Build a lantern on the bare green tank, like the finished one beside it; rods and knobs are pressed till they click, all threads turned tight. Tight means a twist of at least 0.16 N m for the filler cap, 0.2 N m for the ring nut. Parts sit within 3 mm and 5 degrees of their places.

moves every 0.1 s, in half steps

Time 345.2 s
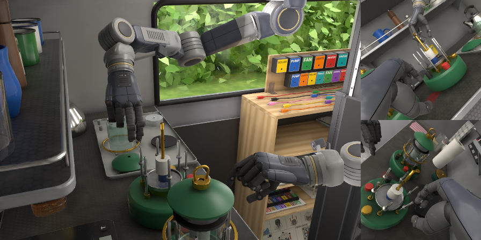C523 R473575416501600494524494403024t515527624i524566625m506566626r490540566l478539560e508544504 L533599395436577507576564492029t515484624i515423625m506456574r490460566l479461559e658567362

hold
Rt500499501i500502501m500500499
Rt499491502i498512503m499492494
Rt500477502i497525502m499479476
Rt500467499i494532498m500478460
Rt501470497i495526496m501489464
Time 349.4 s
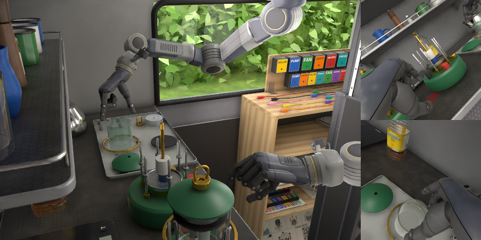C523 R451593487516596475417500445062t515494625i515599626m506544574r490540566l479539560e532562546 L533599395436577507576564492029t515484624i515423625m506456574r490460566l479461559e658567362

R503536499
R504528500
R504518502
R502510501
hold
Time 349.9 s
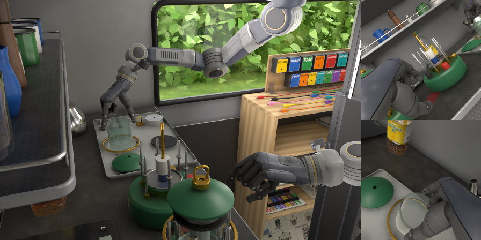C523 R451600487516596476417500445062t515494625i515599626m506544574r490540566l479539560e533565545 L533599395436577507576564492029t515484624i515423625m506456574r490460566l479461559e658567362

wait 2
Rt500504500i500498500
hold
Ri500498500
Rt500503500i500497500
Rt500503500
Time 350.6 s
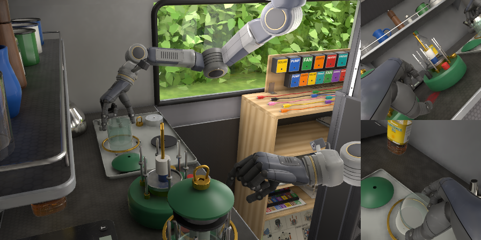C523 R451600487516596476417500445055t515499625i515595626m506544574r490540566l479539560e533565545 L533599395436577507576564492029t515484624i515423625m506456574r490460566l479461559e658567362

Rt500503500i500497500
Rt500498500i500497500
hold
Rt500502500i500499500
Rt500511501i500493501m500500498r500500498l500500498
Rt500518501i500486501m500500497r500500497l501500497
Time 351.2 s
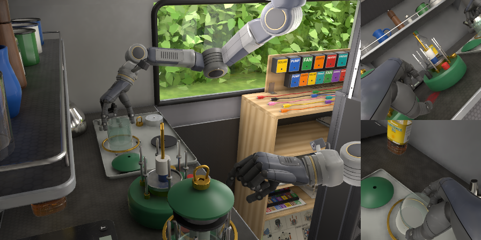C523 R451600487516596476417500445052t515500625i515592626m506544574r490540566l479539559e533565545 L533599395436577507576564492029t515484624i515423625m506456574r490460566l479461559e658567362

Rt501518500i501484500m500500497r500500497
Rm500500497r500500497l501501497
Rm500500497r500500497
Rt500516500m500500497r500500497l500500498
Rm500500497r500500497l500500498
hold
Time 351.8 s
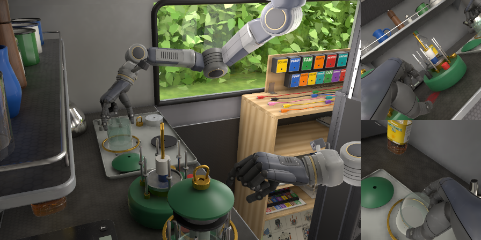C523 R451600487516596476417500445050t515502625i515592626m506544567r490540560l479540554e533565545 L533599395436577507576564492029t515484624i515423625m506456574r490460566l479461559e658567362

R507480494i500484501m500500497r500501497l500501498e495488506
R512452483e489480510
R519426467m500500497l500501498e483476508
R530410448500502500500e478472501
R537404433500504500500m500501498r499501499l500501499e473468496
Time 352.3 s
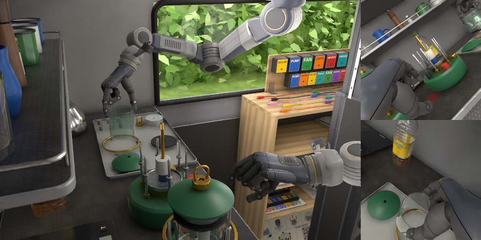C523 R456583478515596476416500446050t515502625i515592626m506544564r490541557l478541551e531560547 L533599395436577507576564492029t515484624i515423625m506456574r490460566l479461559e658567362

R540404428500506500500e465464490
R539406425500506500500e459460483
R540410422500506500500r500502499e454454475
R541412420498506499500e454450470
R541414420498506499500
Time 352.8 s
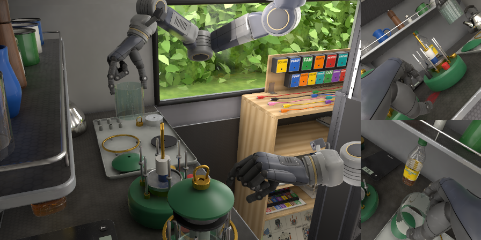C523 R466558456514596475413500451051t515502625i515592626m506545563r490543556l478542551e520548542 L533599395436577507576564492029t515484624i515423625m506456574r490460566l479461559e658567362

R545416417500506500500
R546420413500506500500
R545426411500506500500e457434436
R547432407500506500500
R551448403500506500500
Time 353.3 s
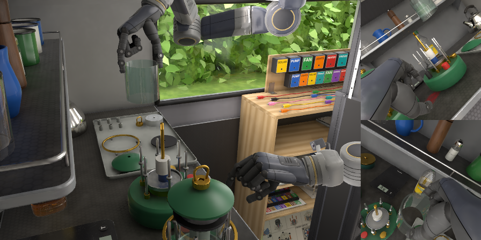C523 R478539434513596475410500456051t515502625i515592626m506545563r490543556l478542551e507531525 L533599395436577507576564492029t515484624i515423625m506456574r490460566l479461559e658567362

R554470397498506499500
R548506405498506499500e488482420
R539550423500506500500e496508446
R527574451499506502500e502528468
R515580476
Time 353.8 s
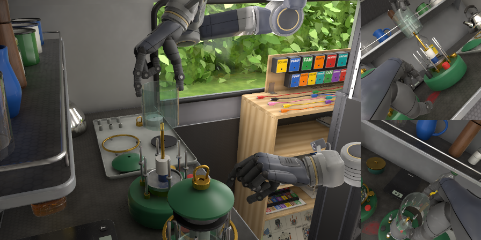C523 R489548409511596474408500461051t515502625i515592626m506545563r490543556l478542551e505530506 L533600394436577507576564492029t515484624i515423625m506456574r490460566l479461559e658567362

R508568493498502499500
R503554499
R502534501
R503512503
R503500503
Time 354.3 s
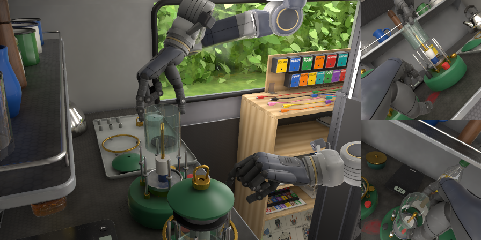C523 R490559409511596473408500462051t515502625i515592626m506545563r490543556l478542551e506538507 L533599395436577507576564492029t515484624i515423625m506456574r490460566l479461559e658567362

hold
hold
hold
hold
R500498504
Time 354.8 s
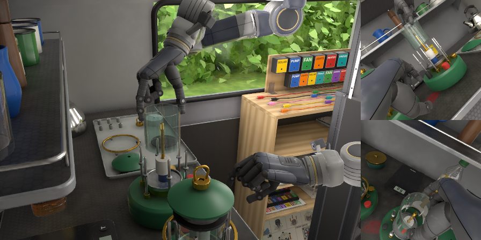C523 R490559409511596473408500462051t515502625i515592626m506545563r490543556l478542551e506538507 L533599395436577507576564492029t515484624i515423625m506456574r490460566l479461559e658567362

hold
hold
hold
R502500501501500503500
R502506501
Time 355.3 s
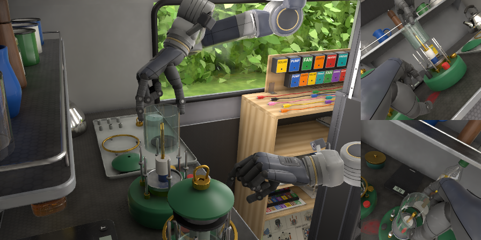C523 R490559409511596474408500462051t515502625i515592626m506545563r490543556l478542551e506538507 L533599395436577507576564492029t515484624i515423625m506456574r490460566l479461559e658567362

R504526502e503510503
R504546502e506522511
R501552503e508528506
R501550503e509530509
R501550503e510528507
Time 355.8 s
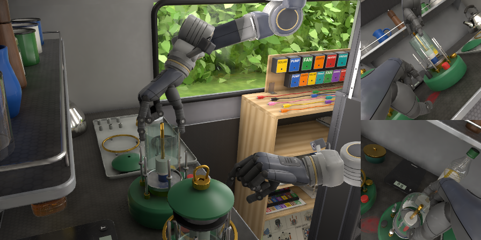C523 R490572409510596474408500462051t515502625i515592626m506545563r490543556l478542551e508544509 L533599395436577507576564492029t515484624i515423625m506456574r490460566l479461559e658567362

R502548501e509526504
R501534503e507518503
R501520503e505512504
R503514503e504508502
R504512502e502506501
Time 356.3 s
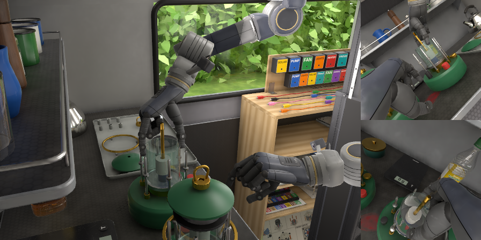C523 R490580409510596474408500462051t515502625i515592626m506545563r490543556l478542551e510549511 L533599395436577507576564492029t515484624i515423625m506456574r490460566l479461559e658567362

R502506501
R502504501
hold
hold
R501500503500498500500t501512501i501488501
R501498503500496500500t500504500i500496500
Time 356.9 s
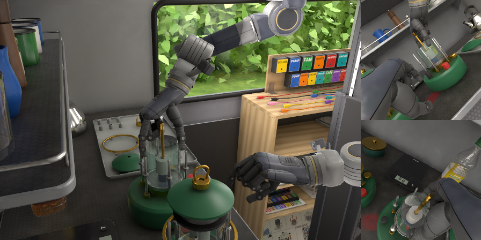C523 R490581409510596474408499462051t515502625i515592626m506545563r490543556l478542551e510549511 L533599395436577507576564492029t515484624i515423625m506456574r490460566l479461559e658567362

R501498503500500500500t500499500i500501500
Rt500498500i500502500
R502490501499502502500t500497500i500503500
R502482501t500496500i500504500
R502476501t500489499i500509499m500499505r500498504l501498502
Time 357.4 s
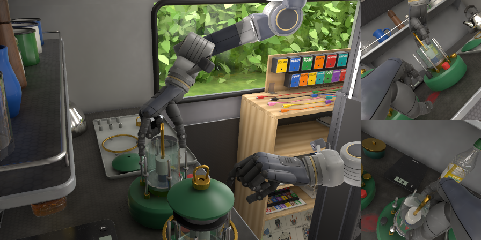C523 R490580409510596474408499462057t515498625i515596626m506545563r490543556l478542551e510549511 L533599395436577507576564492029t515484624i515423625m506456574r490460566l479461559e658567362

R500470504i500508498m500498507r500499504l501497503
R490472526502504501500t500493499i500506499m500499508r500498507l500499504
R480478553502508501500m500500506r500500504l500499503e499488535
R469494578505516502500m500501504r500500503e504494553
R458510595508526502500r500500502l500500502e511502558
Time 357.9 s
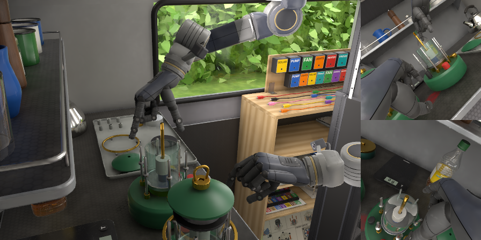C523 R485574419507597475405498468070t515488623i515604624m506543573r490541563l478539556e510546518 L533599394436577507576564492029t515484624i515423625m506456574r490460566l479461559e658567362

R455520603510530502500i500502499m500500501r500500502e516508556
R456526601510530502500m500500501r500500502l501500502e519508555
R457532599510530502500l501500502e521508551
R457534599513530501500r500499501e521510545
R457536599513530501500r500499501l500500502e522510539
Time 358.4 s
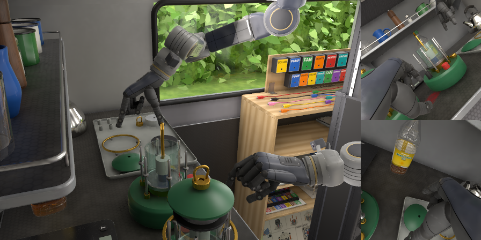C523 R471582448499599484400498497069t515488623i515602625m506544574r490541565l479539559e515549533 L533599395436577507576564492029t515484624i515423625m506456574r490460566l479461559e658567362

R457538599511530501500l500500501e523510537
R458542597511530501500e522512530
R457546595512532499500e518510524
R460548587510530498500e515510516
R462548577509526500500e513512510
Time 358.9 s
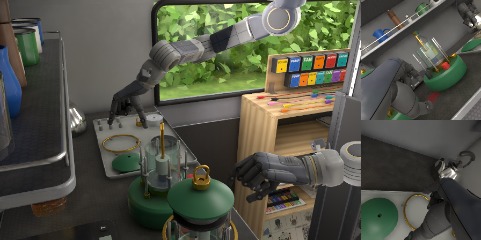C523 R459595474497600494403498526069t515488623i515602625m506544574r490540566l479539560e521552541 L533599395436577507576564492029t515484624i515423625m506456574r490460566l479461559e658567362

R468544565507520499500e510510507
R476540553504514500500e510510507
R483536538
R490530526502502501500
R496516514
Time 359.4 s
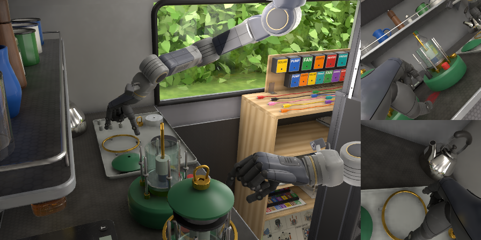C523 R452606488497600499407497537069t515488623i515602625m506544574r490540566l479539560e524555544 L533599395436577507576564492029t515484624i515423625m506456574r490460566l479461559e658567362

hold
hold
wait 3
R503498499
hold
hold
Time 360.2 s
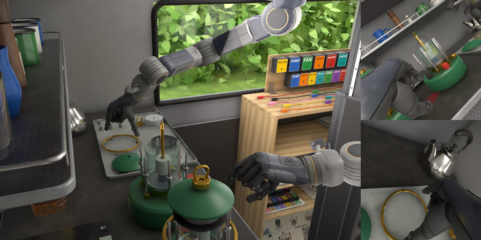C523 R452607488497600499407497537069t515488623i515602625m506544574r490540566l479539560e524555544 L533599395436577507576564492029t515484624i515423625m506456574r490460566l479461559e658567362

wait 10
Rt500497499i501508497m500501503r500500501
Rt501490496i503516493m499510522r499500511l500500502
Rt500483490i504522488m498542539r497520539l499505527
Rt498481487i505521487m498573532r494561546l495535545
Rt499485487i504516486m499570511r497588523l491576528
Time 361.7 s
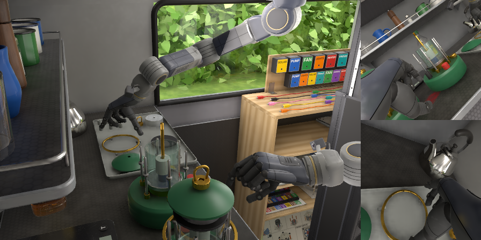C523 R452607488497600499407497537096t515472614i519621616m504583615r487560607l478545589e524555544 L533599395436577507576564492029t515484624i515423625m506456574r490460566l479461559e658567362

Rt500492492r500569499l490579496
Rt501497496m500520493l495549479
Ri500502498r502510494l501513489
R502500501t501503503i500498503m500500502r501497503l503497503
R503522499t500510508i500491508m500495504l502496504
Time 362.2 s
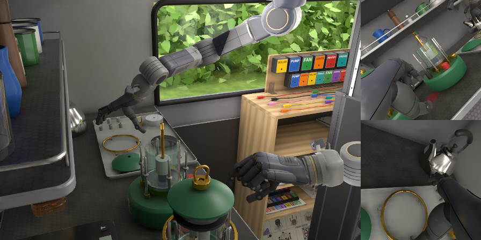C523 R452607488497600499407497537096t515464607i521629607m504629609r488629606l470621589e524555544 L533599395436577507576564492029t515484624i515423625m506456574r490460566l479461559e658567362

R503546499498500499500t500509508i500493506m500495504r500495504l501496504
R502546501t500503503i500494504m500495504r500495504
R502536501t500500501i500497502m500496504e502510495
R502524501t500500499
R502512501t500502501
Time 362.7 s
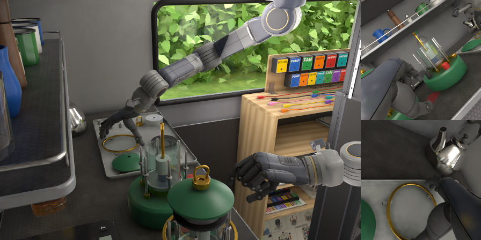C523 R452618488497600498407498537096t515471614i521620615m504621616r488621612l472617593e526559542 L533599395436577507576564492029t515484624i515423625m506456574r490460566l479461559e658567362

R502504501t500501500m500499500
Rt500498499
Rt500499499m500499500
Rt500504502i500497501m500497501
Rt500499500i500499501m500498502r500498502l500498502
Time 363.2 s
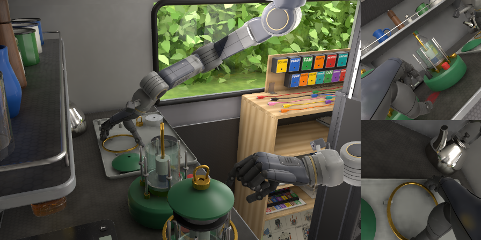C523 R452618488497600498407498537096t515472614i521619615m504620617r488621613l472617593e526560542 L533599395436577507576564492029t515484624i515423625m506456574r490460566l479461559e658567362

Rt500505504i500491507m500490507r500489507l500490508
Rt500508505i500491507
Rt500509505i500494503m500495503r500494503l500495504
Rt500505503i500495502r500495503l500496503
R504502500501500498500t500500499i500493503r500499500l500496503
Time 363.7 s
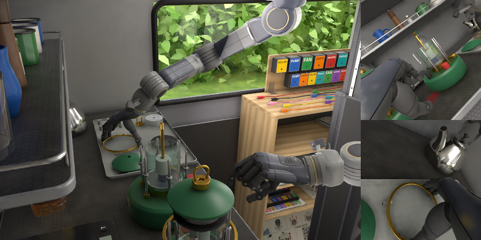C523 R451618488497600499407497537096t515478618i521614620m504613622r488612619l471607601e526560542 L533599395436577507576564492029t515484624i515423625m506456574r490460566l479461559e658567362

Rt500501499i500491504m500498500
Rt500503500m500496502r500498501
Rt500506502i499492503r500499500l501498501
Ri499491504m500496502
Ri499490504m500496501r500498501
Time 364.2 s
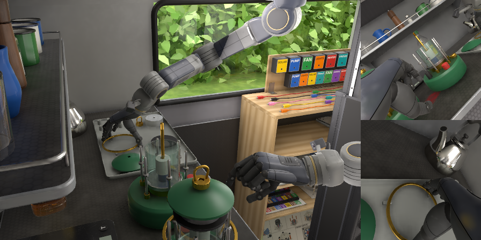C523 R452618488497600499407497537096t515479618i521613621m504612623r488612618l472602603e526559542 L533599395436577507576564492029t515484624i515423625m506456574r490460566l479461559e658567362

Rr500499500
R503496499
R503488499
R502478501
R502474501r500502500
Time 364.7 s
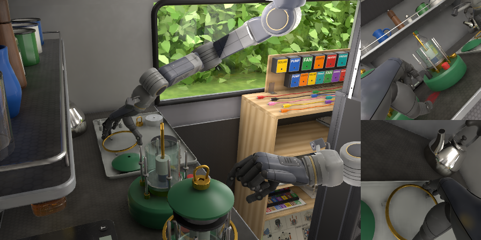C523 R452615488497600499407498537096t516479618i521612621m504611623r488611619l472602603e526559542 L533599395436577507576564492029t515484624i515423625m506456574r490460566l479461559e658567362

R502482501
R502492501
Rt499504502r500499500
hold
R503494499
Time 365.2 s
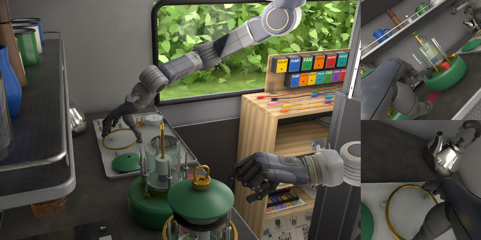C523 R452613488497600499407498537096t515479618i521612622m504610623r488612619l472602603e526558543 L533599395436577507576564492029t515484624i515423625m506456574r490460566l479461559e658567362

R510472487
R520448472500498500500e485480495
R526426457497492501500e480472495
R531414446497488503500e477468494
R536410440497484503500
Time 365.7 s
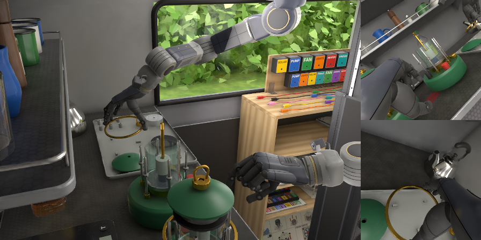C523 R458596477496600497405497530096t515479618i521612622m504611623r488612619l472602603e522553542 L533600395436577507576564492029t515484624i515423625m506456574r490460566l479461559e658567362

R539412434497480501500
R539414430496478500500
R539418425495480502500e468464468
R540424422495480502500e466460460
R542430418495480502500e467466452
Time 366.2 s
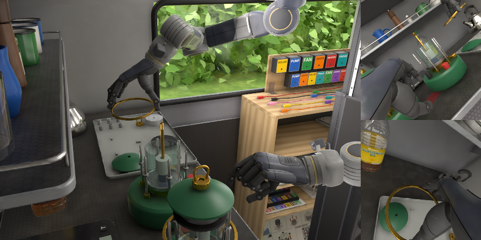C523 R468575458495600492401496513096t515479618i521612622m504611623r488612619l472602603e514543534 L533599395436577507576564492029t515484624i515423625m506456574r490460566l479461559e658567362

R542436414495480502500e469470442
R543440412496480500500e472470437
R544448408496480500500e475472429
R544458404495480502500e480476425
R546472400493480501500e486480421
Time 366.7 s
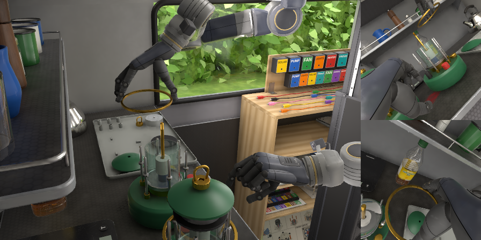C523 R481559430496599487400495492096t515479618i521612622m504611623r488612619l472602603e506535516 L533600395436577507576564492029t515484624i515423625m506456574r490460566l479461559e658567362

R547488398494480499500t498505501m501498500e492488422
R540514408496484500500e499504431
R533544427497488501500e504520447
R519562458497492501500e508534477
R508566488497498501500e509536500
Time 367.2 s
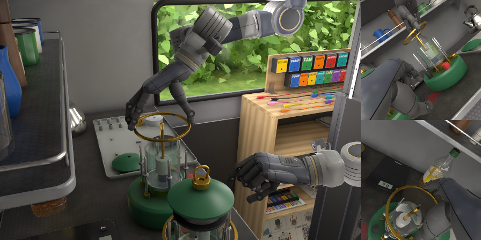C523 R489569410498599484402495480096t514479618i521612622m504611623r488612619l472602603e506538500 L533599394436577507576564492029t515484624i515423625m506456574r490460566l479461559e658567362

R501558503t501504502e507530508
R500544504
R503524503
Rt500505501m500496501l500502499
Rt500500501i501505498m499500501r500498501l500505497
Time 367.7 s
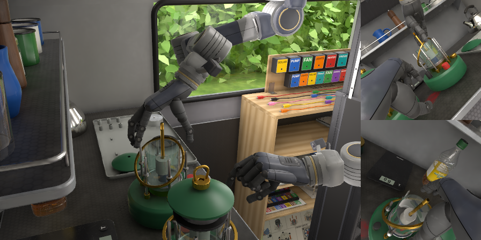C523 R490577410498599483402495481096t515484620i521603625m504608624r488612619l472604603e508543501 L533599395436577507576564492029t515484624i515423625m506456574r490460566l479461559e658567362

R501498503t500501501
Rt500501501
Ri500502499r500500501l499502498
Rt500499500i500502499m500502499r500502500
R500494500506496496500t500492496i500510493m500510493r500510494l500508494
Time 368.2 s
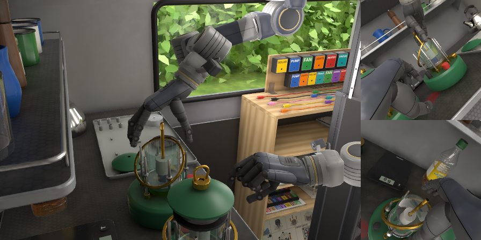C523 R489577410499599484402495480096t515484621i521610622m504610623r488611620l472606601e508543501 L533599395436577507576564492029t515484624i515423625m506456574r490460566l479461559e658567362

R497488497517492488500t500488493i500512492m500512492r500508494
R494484493523490484500t502490494r500509494
R495484491525488483500t499495496l500505495
R497490492525488483500r500503498l499504496
R496494494525488483500
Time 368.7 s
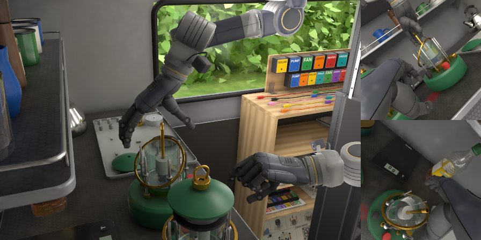C523 R489574409515599508406516471096t515473614i521621615m504621616r488622612l472615594e507535492 L533599394436577507576564492029t515484624i515423625m506456574r490460566l479461559e658567362

R495500496524488482500l499503497
R496506494524488482500t501500500
R496512494523488484500
R496514494525488485500
R494520493525488485500
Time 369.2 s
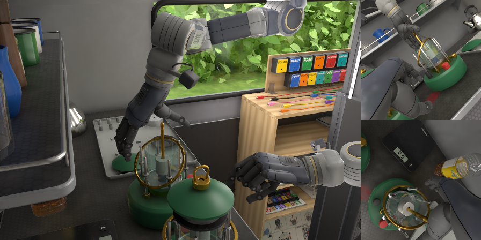C523 R488576408527591530413537467096t515473614i521621615m504621616r487622612l472615594e510530478 L533599395436577507576564492029t515484624i515423625m506456574r490460566l479461559e658567362

R494522493523488484500
R496524494524488482500
R496526494525488483500
R499520497518492489500
hold
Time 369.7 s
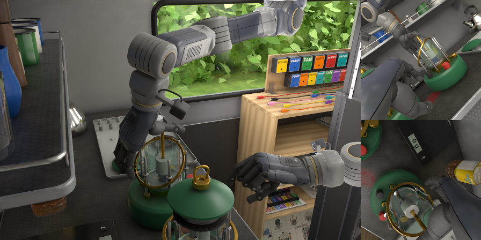C523 R487583406536577553424557469096t515473614i521621615m504621616r487622612l472615594e521527459 L533600394436577507576564492029t515484624i515423625m506456574r490460566l479461559e658567362

hold
hold
hold
hold
hold
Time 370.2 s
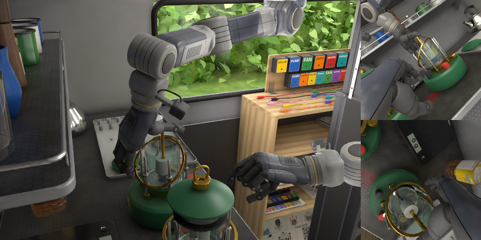C523 R487583406536577553424557469096t515473614i521621615m504621616r487622612l472615594e521527459 L533599394436577507576564492029t515484624i515423625m506456574r490460566l479461559e658567362

R502500505
hold
hold
hold
hold
R504506506500498500500
